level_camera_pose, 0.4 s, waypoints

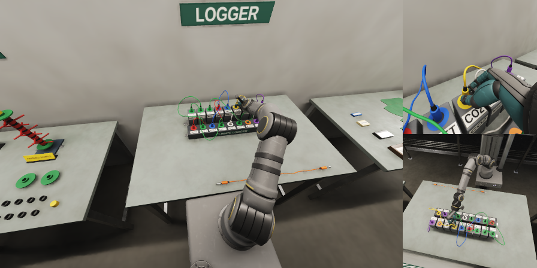R 236 570 729, -48 70 52, 73 -1 69, 1, tips 13 30 104, 14 49 106, 6 37 53. Base. Camera 1545, 0 77 64, 100 0 0
R559642432452570552573499569001t500500500i500500500m500500500 B500500500

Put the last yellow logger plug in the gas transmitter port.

R558647432452571551573500569000t505537477i508462474 B500501500
